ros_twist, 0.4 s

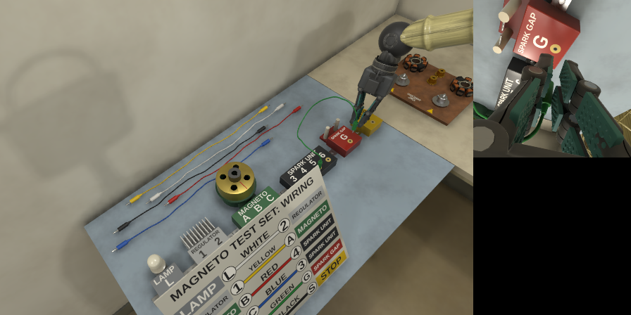R 603 -590 905, -3 39 -92, -100 -9 0, 11. Camera 371 102 1626, 45 -38 -81, -71 -70 -7

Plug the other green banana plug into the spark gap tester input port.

twist: {linear: {x: -0.001, y: -0.014, z: -0.069}, angular: {x: 0.00, y: 0.00, z: 0.00}}
gripper: {position: 0.000}
